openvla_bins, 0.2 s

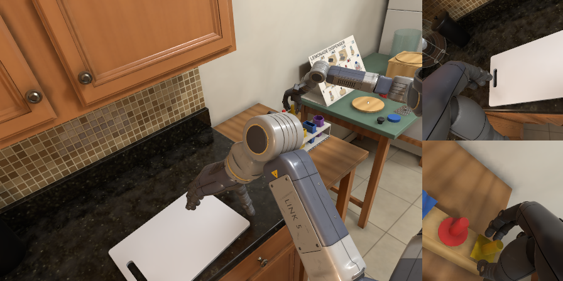R 376 -145 1300, 14 80 59, -59 -41 70, 34, tips 15 21 124, 24 70 125, 6 70 125, -10 40 66, -21 39 60. L 26 133 592, 15 79 59, 90 14 -42, 96, tips 15 12 123, 21 -106 124, 4 -106 125, -13 -107 122, -28 -104 102. Base. Camera 795, -15 -79 -59

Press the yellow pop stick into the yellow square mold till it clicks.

128 129 128 128 128 128 70 128 130 128 128 126 128 128 126 128 128 128 128 128 128 128 128 128 128 128 128 128 255 128 128 128 128 128 128 128 128 128 128 128 128 128 128 128 128 128 128
